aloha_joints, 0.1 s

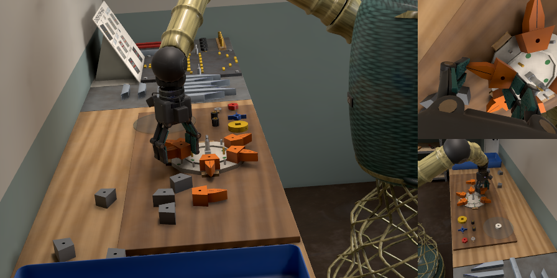R joints 125 6 54 98 -54 -59 129, 672 150 72, 0 0 -100, -84 -54 0, 80. Torso joints 553. Camera 558 1701 704, 2 -93 -36, -100 0 -6
[2.181, 0.096, 0.949, 1.718, -0.951, -1.033, 2.246, 0.71, 0.553]

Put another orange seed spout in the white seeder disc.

[2.178, 0.097, 0.945, 1.717, -0.953, -1.030, 2.243, 0.63, 0.553]
